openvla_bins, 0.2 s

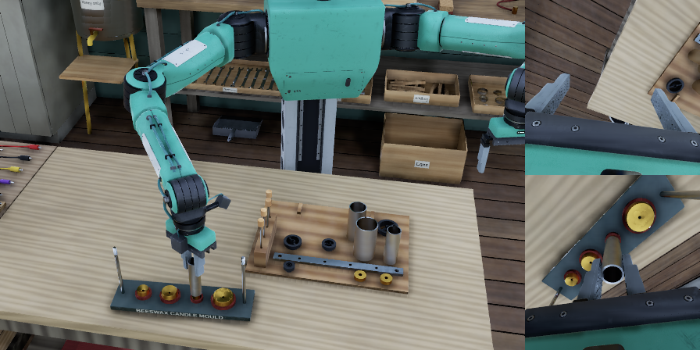R -156 207 1454, 0 80 59, 76 38 -52, 26. L 573 -23 1511, 1 81 59, -100 5 -6, 110. Camera 1923, -1 -81 -59

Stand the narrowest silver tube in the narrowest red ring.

128 131 130 128 128 128 3 128 128 128 128 128 128 255
